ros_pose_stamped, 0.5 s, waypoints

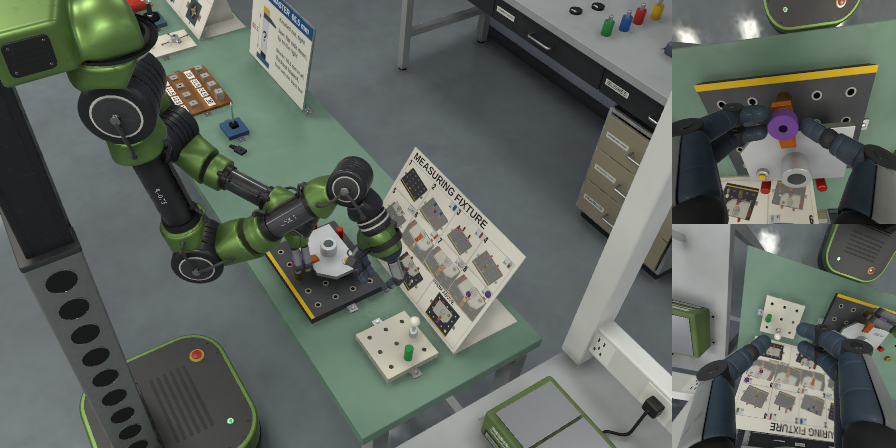R 423 -464 318, 0 0 -100, -36 93 0, 28, tips 0 -23 146, 12 22 146, -12 22 147. L 396 -160 82, 0 -1 -100, 20 98 -1, 31, tips 0 25 130, 12 -24 130, -12 -24 131. Base. Camera -77 -1159 1367, 35 60 -72, 86 -50 0
right_pose: {position: {x: 0.4229, y: -0.4637, z: 0.3181}, orientation: {x: -0.183, y: 0.983, z: 0.001, w: 0.001}}
right_gripper: {position: 0.0281}
right_thumb: {thumb_x: 0.0000, thumb_y: -0.0231, thumb_z: 0.1459}
right_index: {index_x: 0.0115, index_y: 0.0219, index_z: 0.1465}
right_middle: {middle_x: -0.0115, middle_y: 0.0222, middle_z: 0.1469}
left_pose: {position: {x: 0.3964, y: -0.1601, z: 0.0822}, orientation: {x: 0.101, y: 0.995, z: -0.006, w: 0.003}}
left_gripper: {position: 0.0312}
left_thumb: {thumb_x: 0.0000, thumb_y: 0.0247, thumb_z: 0.1298}
left_index: {index_x: 0.0115, index_y: -0.0235, index_z: 0.1303}
left_middle: {middle_x: -0.0115, middle_y: -0.0237, middle_z: 0.1306}
base: {forward: 0.0000, left: 0.0000, turn_left: 0.000}

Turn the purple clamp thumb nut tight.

right_pose: {position: {x: 0.4227, y: -0.4637, z: 0.3181}, orientation: {x: -0.183, y: 0.983, z: 0.001, w: 0.001}}
right_gripper: {position: 0.0280}
right_index: {index_x: 0.0115, index_y: 0.0220, index_z: 0.1464}
right_middle: {middle_x: -0.0115, middle_y: 0.0224, middle_z: 0.1468}
left_pose: {position: {x: 0.3954, y: -0.1603, z: 0.0833}, orientation: {x: -0.496, y: 0.868, z: -0.003, w: 0.000}}
left_gripper: {position: 0.0313}
left_thumb: {thumb_x: 0.0000, thumb_y: 0.0248, thumb_z: 0.1297}
left_index: {index_x: 0.0115, index_y: -0.0236, index_z: 0.1302}
left_middle: {middle_x: -0.0115, middle_y: -0.0238, middle_z: 0.1305}
base: {forward: 0.0000, left: 0.0001, turn_left: 0.000}
